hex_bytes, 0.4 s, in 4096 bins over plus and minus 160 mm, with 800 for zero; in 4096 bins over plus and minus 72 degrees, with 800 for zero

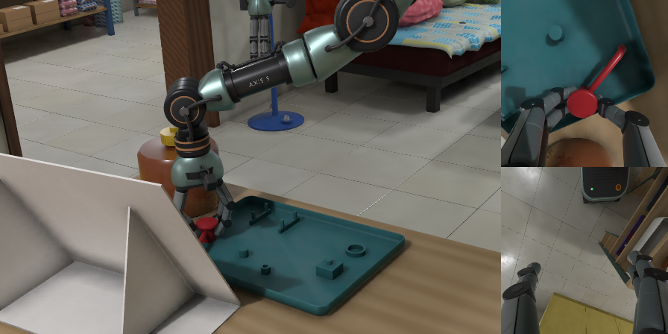R 0 446 1751, 0 100 0, -14 0 -99, 126, tips 0 -75 146, 12 74 147, -12 74 147. L -122 618 1225, 5 100 2, -94 5 -33, 19, tips 0 18 145, 12 -19 146, -12 -17 146. Base. Camera 645, -3 38 92, 100 7 0

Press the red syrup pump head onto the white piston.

8008008008008008000008008008008008008008008008007FD7F97A1800800800F8D800800800800800800800800800800800800
